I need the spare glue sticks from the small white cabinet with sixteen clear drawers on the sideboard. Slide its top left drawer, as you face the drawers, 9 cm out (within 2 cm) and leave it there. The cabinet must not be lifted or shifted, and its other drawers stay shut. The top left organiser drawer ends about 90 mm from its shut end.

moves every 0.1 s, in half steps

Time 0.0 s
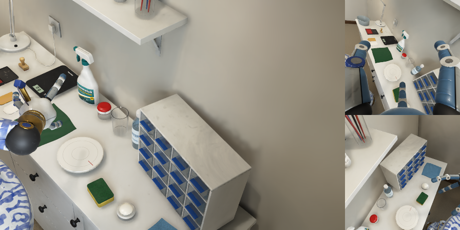C544 R426694455491537593599512505142t500418647i571541647m429541647e352657397

hold
R500504500
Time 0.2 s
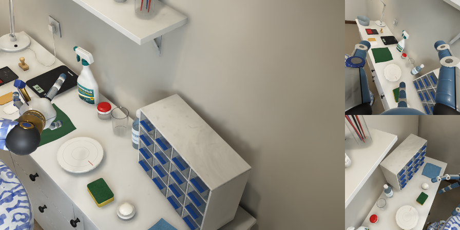C544 R426694455491537593599512505142t500418647i571541647m429541647e352657397

R500516500e500518500
R500532500e500536500
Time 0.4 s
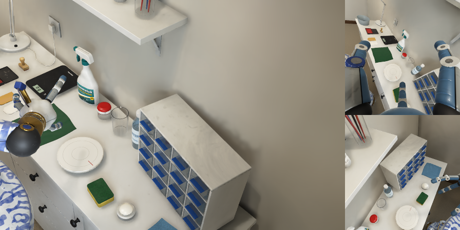C544 R426697455491537593599512505142t500418647i571541647m429541647e352658397

R500546500e500546500
R500556500e502544500
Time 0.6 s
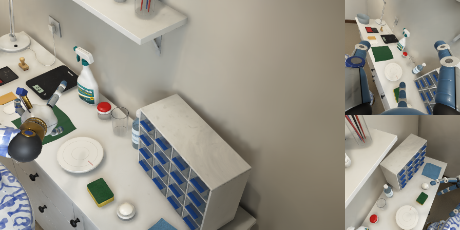C544 R426702455491537593599512505142t500418647i571541647m429541647e352663397

R500552500e502542500
R500542500e500542500
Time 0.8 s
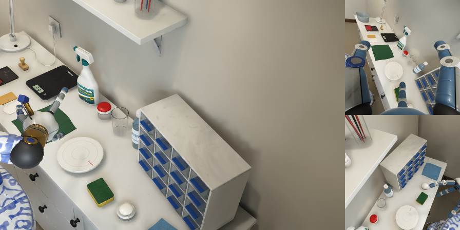C544 R426708455491537593599512505142t500418647i571541647m429541647e352668397

R500540498e500542500
R500540498e500542500
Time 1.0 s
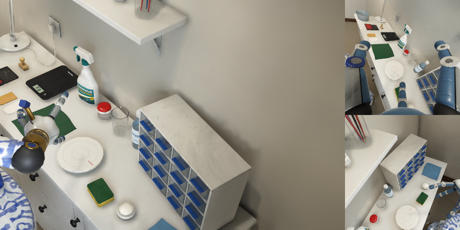C544 R426712455491537593599512505142t500418647i571541647m429541647e352672397

R500538500e500542500
R500528500e498542500
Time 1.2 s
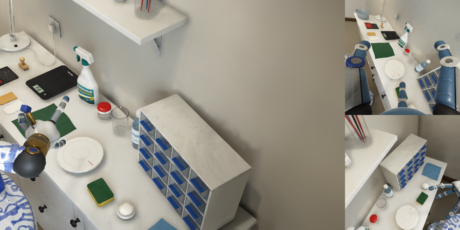C544 R426716455491537593599512505142t500418647i571541647m429541647e352677397

Re498526500
R500502500
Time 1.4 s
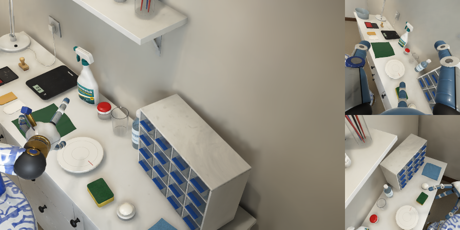C544 R426716455491537593599512505142t500418647i571541647m429541647e352680397

hold
hold
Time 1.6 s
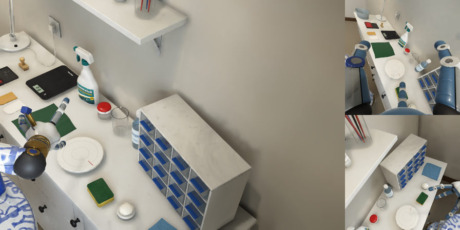C544 R426717455491537593599512505142t500418647i571541647m429541647e352680397

hold
R506504502502504504500t500503500i498499500m502499500
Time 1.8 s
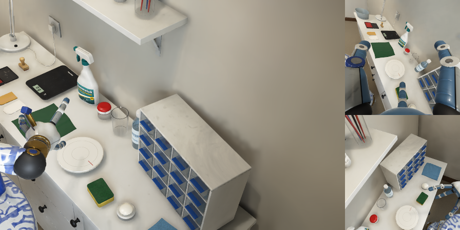C544 R426717455491537593599512504142t500418647i571541647m429541647e352680397

R512508503507506508500t500508500i493496500m507496500
R520516504509512513500t500512500i490494500m510494500
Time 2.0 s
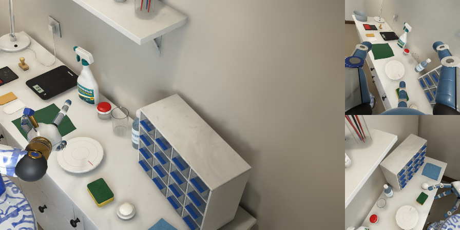C544 R428718455493534594599516502137t500424647i566538647m434538647e353680398

R529520506513516519500t500511500i491495500m509495500
R533524508516520525500t500508500i491495500m509495500
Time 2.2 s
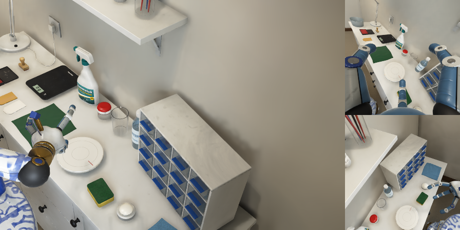C544 R431720456496528596597523497123t500431647i560535647m440535647e355679398

R537526509518522527500t500506500i491495500m509495500
R537526509518522525500t500505500i491495500m509495500
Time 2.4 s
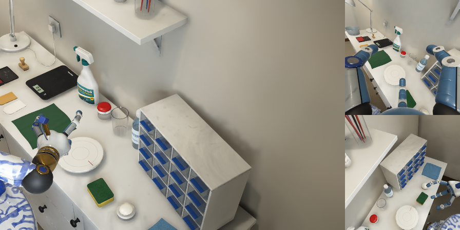C544 R435722457502522598594534491112t500435647i555532647m445532647e358679399

R537526509518524525500t500505500i491495500m509495500
R537526509518524527500t500506500i491495500m509495500
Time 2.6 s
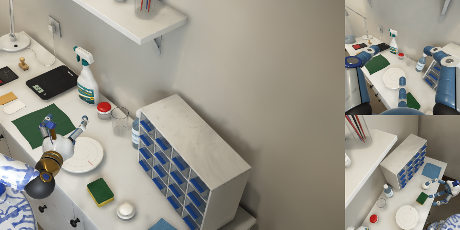C544 R439725458508516598589543486102t500438647i550529647m450529647e361679400

R537526509518524527500t500507500i491495500m509495500
R537526509518522525500t500508500i490494500m510494500
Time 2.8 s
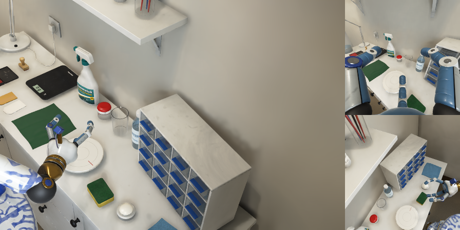C544 R444728459515510598583553482091t500442647i544526647m456526647e364679400

R537524511518522525500t500508500i490494500m510494500
R537524511518524525500t500508500i491495500m509495500
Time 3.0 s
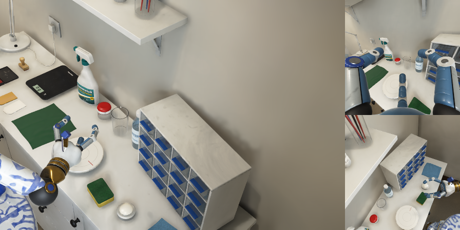C544 R448730460522505597576561480079t500447647i539522647m461522647e368679401

R535524511518524527500t500508500i496497500m504497500
R535524511518522527500t500509500i496498500m503498500
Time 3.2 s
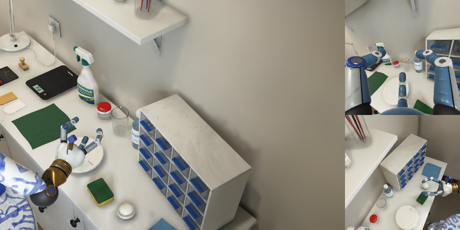C544 R452732462529501596568570478071t500452647i536521647m464521647e371679402

R537524511518522525500t500503499i498499499m502499499
R537524513518524525500t500508499i487493497m513493497
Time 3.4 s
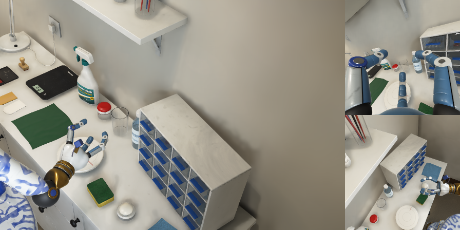C544 R456735463537498593559577478066t500455647i534520647m466520647e374679403

R537522513518524527500t500502500i499500500m501500500
R537522513518524527500t500505500
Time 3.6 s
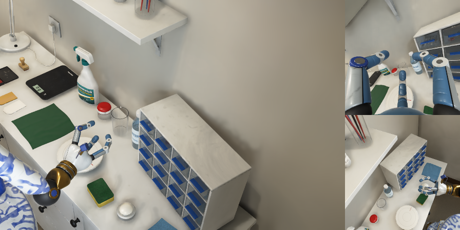C544 R460737464545496589549584479057t500459646i529517646m470517646e377679405

R537520515518524525500m495503501
R537520515518524525500i503501500
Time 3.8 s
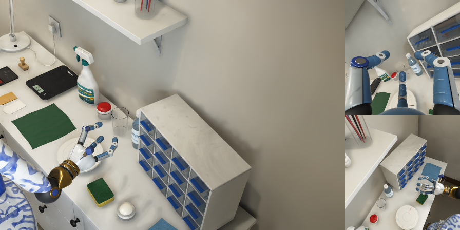C544 R464739465551495586542588480061t500460646i533519647m467519647e380680406

R535518515518522525500
R537518515518522527500
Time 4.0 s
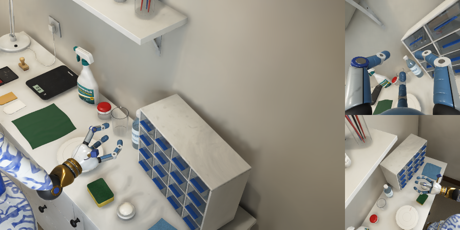C544 R469741467559495580530594484062t500461646i534519647m467520647e382680408

R538516519518524527500
R538514519518524525500
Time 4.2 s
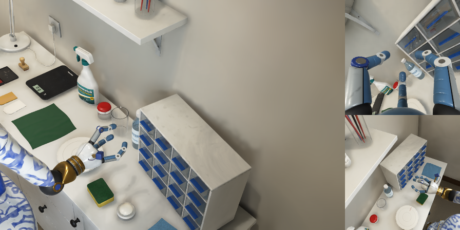C544 R473743469566496575519598489062t500461646i534519646m466520647e384681410

R534510520518522523500
R529508518516518521500
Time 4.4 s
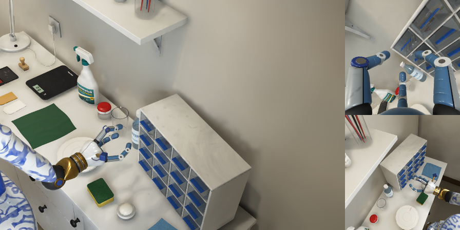C544 R477745471572497569510599494062t500461646i534519646m466520647e386681411

R525504516513516519500
R519500513509512513500
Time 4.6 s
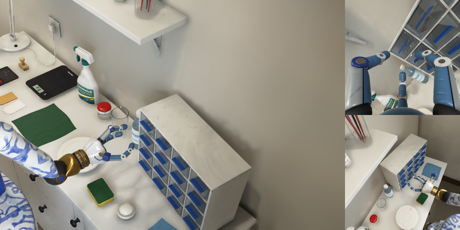C544 R480745472576499565503600498062t500461646i534519646m466520647e386682413

R513500511507508510500
R506500506
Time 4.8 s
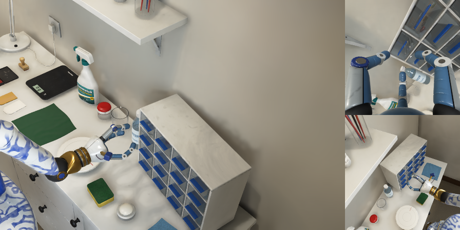C544 R481745473577500564500600500062t500461646i534519646m466520647e386682413

R502500502500504502500
R502498500
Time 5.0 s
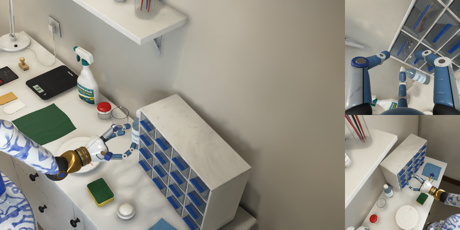C544 R481745473578500563500600500062t500461646i534519646m466520647e386682413

hold
hold
hold
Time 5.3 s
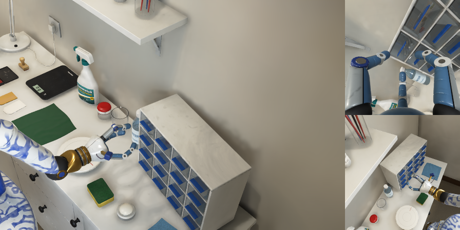C544 R481745473578500563500600500062t500461646i534519646m466520647e386682413

R504498504t500502500i498499500m502498500
R511498509t500505500i496498500m504497500
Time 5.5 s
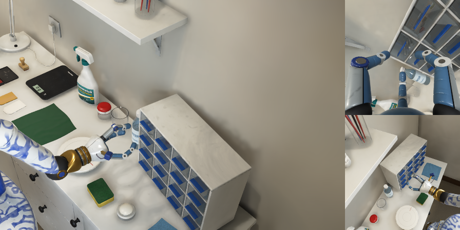C544 R482745473578500563500600500062t500461646i534519646m467520647e386682413

R519496515
R528496520t500505500i496498500m504498500
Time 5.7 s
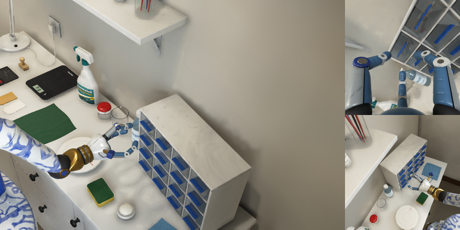C544 R484745475578500563500600500055t500465646i531518646m469517647e388682414

R534496526t500505500i496498500m504498500
R536496527t500505500i496498500m504498500
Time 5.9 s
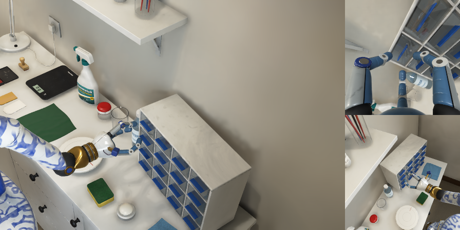C544 R487744478578500563500600500050t500467646i529517646m471517647e390683416

R534496526t500505500i496498500m504498500e520510523
R530498522t500505500i496498500m504498500e516510527
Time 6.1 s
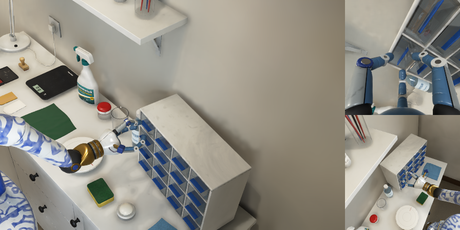C544 R491744480578500563500600500045t500470646i527516646m474515647e392684418

R523500518t500505500i496498500m504498500e512508523
R515500511t500505500i496498500m504498500e507506516
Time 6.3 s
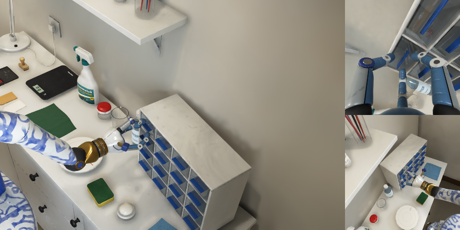C544 R494744483578500563500600500039t500473646i525514646m476514647e394685420

R506500504t500505500i496498500m504497500
R502498500t500504500i496497500m504497500
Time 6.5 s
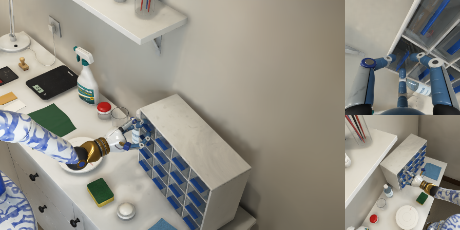C544 R495744483578500563500600500034t500476646i522513646m478513647e394686421

Rt500505500i496497500m504497500
Rt500504500i496497500m504498500
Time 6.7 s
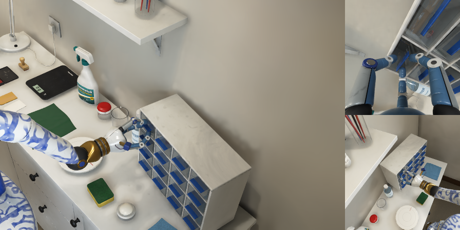C544 R495744483578500563500600500029t500479646i520512646m480511647e394686421

Rt500504500i496498500m505498500
Rt500504500i496498500m505498500
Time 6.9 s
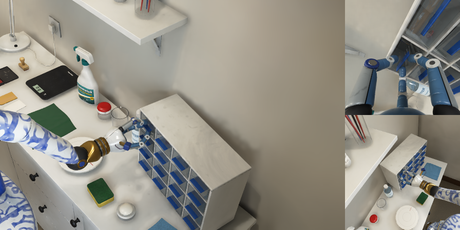C544 R495744483578500563500600500023t500482646i518510646m482510647e394686421

Rt500504500i496498500m504498500
Rt500504500i496498500m504497500
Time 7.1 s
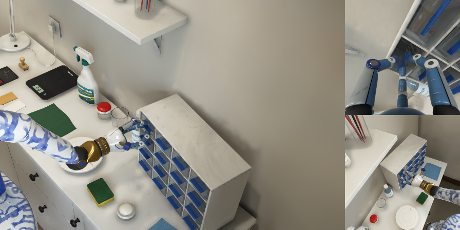C544 R495744483578500563500600500018t500484646i516509647m485509647e394686421

Rt500505500i496498500m504497500
Rt500504500i496497500m505497500
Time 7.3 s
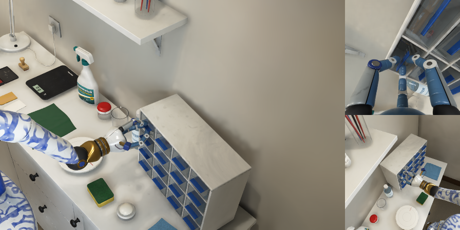C544 R495744483578500563500600500014t500487646i514508647m487508647e394686421

Rt500505500i496497500m500500499
Rt500505500i495497500
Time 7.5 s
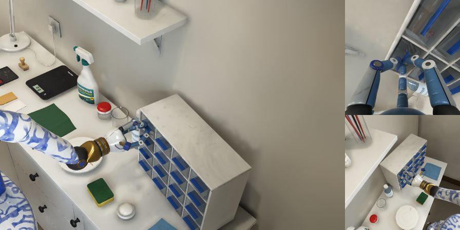C544 R495744483578500563500600500010t500489646i512507647m488507647e394686421

Rt500505500i495497499m499500499
Rt500499500i494496499
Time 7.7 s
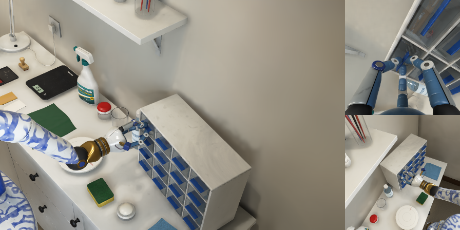C544 R495744483578500563500600500008t500491647i511507648m487508646e394686421

Ri494495499m499500500
Ri494495499
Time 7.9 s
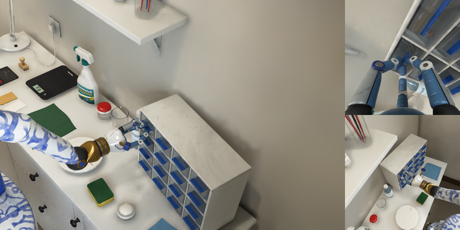C544 R495744483578500563500600500008t500491647i509507648m487508646e394686421

Rt500505498i495496496m503498498
Rt500510496i490492492m509494495
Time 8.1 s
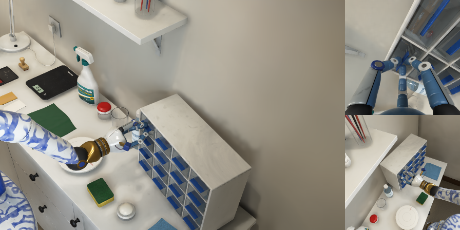C544 R495744483578500563500600500006t500491647i507507648m488507646e394686421

Rt500514493i485489488m515491492
Rt500513493i485488489m514491492
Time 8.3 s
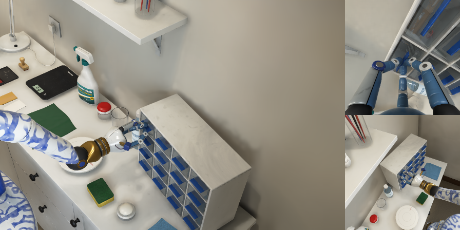C544 R495744483578500563500600500001t500492646i505506646m492507644e394686421

Rt500513493
R494500498
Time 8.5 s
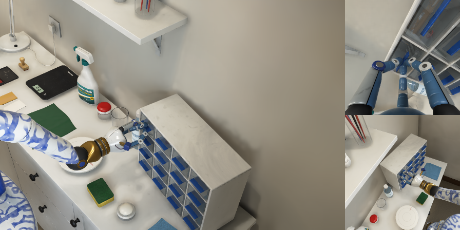C544 R495744483578500563500600500001t500492646i505506646m492506644e394686421

R487500493
R479500486
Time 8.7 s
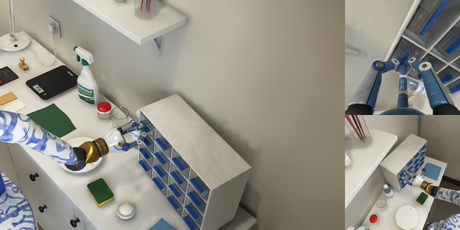C544 R493744482578500563500600500001t500492646i505506646m492506644e394685421

R472500480
R464500477
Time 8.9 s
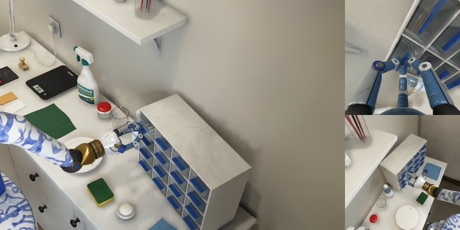C544 R490744480578500563500600500001t500492646i504506646m492506644e392684419

R460500473
R458500471
